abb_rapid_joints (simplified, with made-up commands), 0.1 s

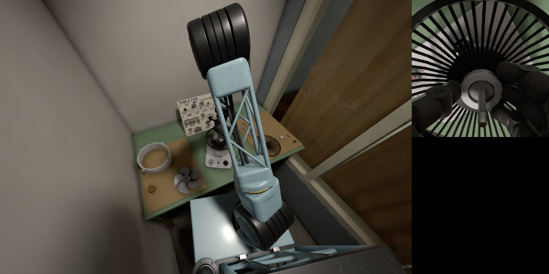R joints -24 34 -29 123 31 30 21, 594 -8 934, 0 -2 -100, 65 -76 1, 45, tips 0 -34 175, 30 28 177, 0 35 178, -30 27 177. Torso joints 555. Base. Camera 14 191 1700, 61 -10 -78, -16 -99 0
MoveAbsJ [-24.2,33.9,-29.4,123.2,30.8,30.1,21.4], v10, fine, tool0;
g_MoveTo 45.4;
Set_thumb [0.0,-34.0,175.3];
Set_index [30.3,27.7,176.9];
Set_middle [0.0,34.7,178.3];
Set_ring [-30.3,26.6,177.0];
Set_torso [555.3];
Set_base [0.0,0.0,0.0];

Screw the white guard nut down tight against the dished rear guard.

MoveAbsJ [-28.8,35.9,-35.5,122.7,37.2,32.7,41.2], v300, fine, tool0;
g_MoveTo 30.6;
Set_thumb [0.0,-25.3,173.1];
Set_index [30.3,27.8,176.9];
Set_middle [0.0,26.0,176.9];
Set_ring [-30.3,26.3,177.1];
Set_base [0.2,0.0,0.0];
